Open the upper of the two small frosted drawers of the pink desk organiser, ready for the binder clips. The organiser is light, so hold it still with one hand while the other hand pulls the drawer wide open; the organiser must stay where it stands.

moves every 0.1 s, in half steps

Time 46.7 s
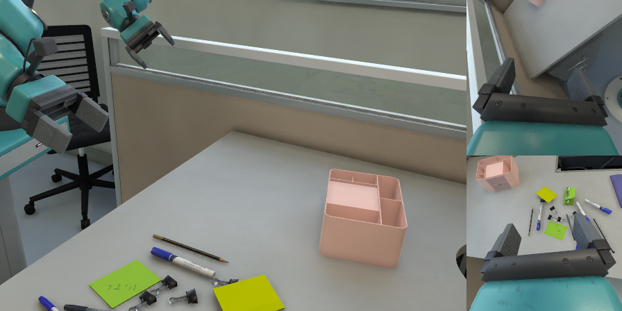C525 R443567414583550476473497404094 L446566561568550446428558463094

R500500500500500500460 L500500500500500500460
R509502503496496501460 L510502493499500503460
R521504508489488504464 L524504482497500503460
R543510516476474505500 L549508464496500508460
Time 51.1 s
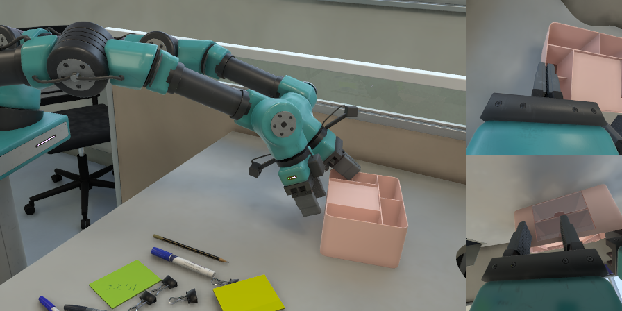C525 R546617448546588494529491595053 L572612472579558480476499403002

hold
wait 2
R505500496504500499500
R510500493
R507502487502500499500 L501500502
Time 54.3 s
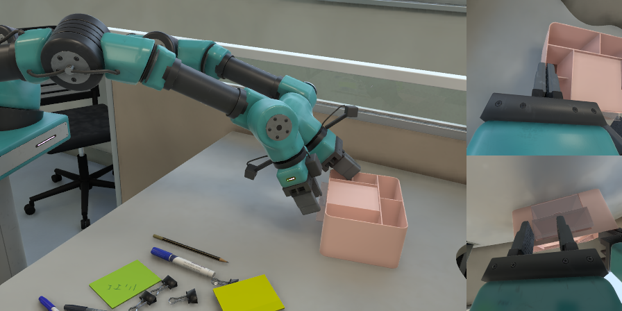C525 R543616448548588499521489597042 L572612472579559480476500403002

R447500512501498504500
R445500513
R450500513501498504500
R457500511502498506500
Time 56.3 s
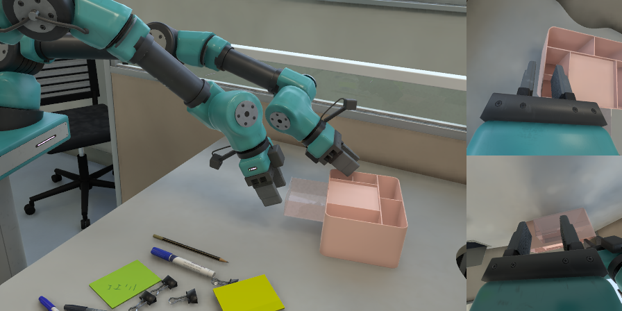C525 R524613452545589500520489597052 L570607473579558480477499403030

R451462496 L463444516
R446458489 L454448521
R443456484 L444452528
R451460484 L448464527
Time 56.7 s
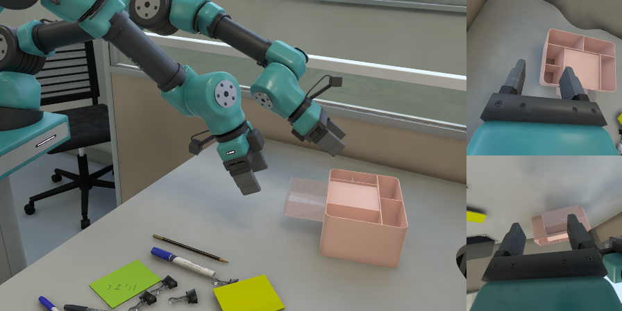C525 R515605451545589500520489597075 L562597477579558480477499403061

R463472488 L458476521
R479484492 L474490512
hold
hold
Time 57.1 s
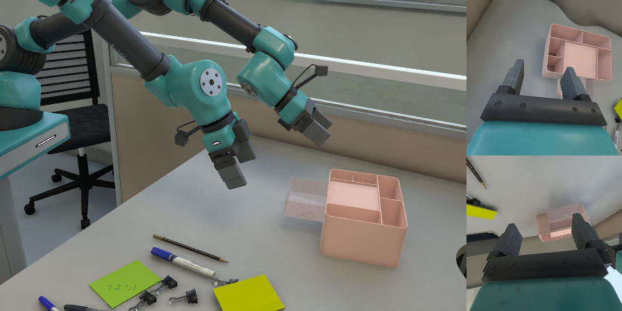C525 R508600448545589501520489597089 L554592481579558480476499403066

hold
hold
hold
hold
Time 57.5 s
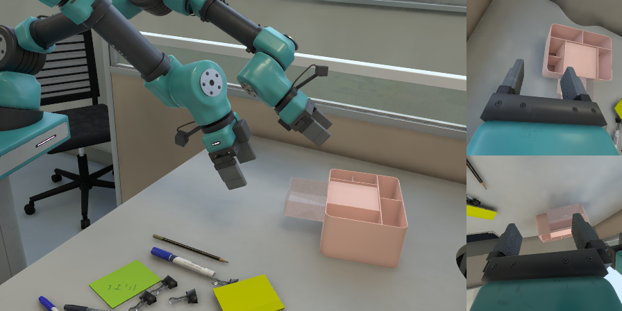C525 R508600448545589501520489597089 L554592481579559480477499403066

hold
hold
hold
hold
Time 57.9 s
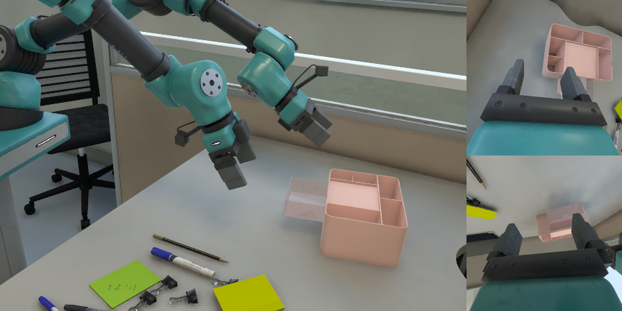C525 R508600448545589501520489597089 L554592481579559480477499403066

done
